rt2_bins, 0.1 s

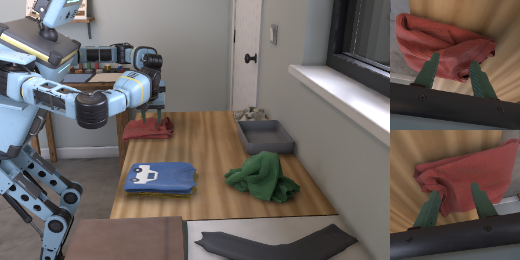R 522 -73 84, -1 38 -93, -100 0 1, 50. L 522 67 88, -1 -37 -93, 100 0 -1, 49. Base. Camera 621 -1550 602, 5 93 -36, 100 -5 0

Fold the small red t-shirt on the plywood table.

0 127 132 126 128 126 128 179 128 132 128 128 128 128 142 128 128 128
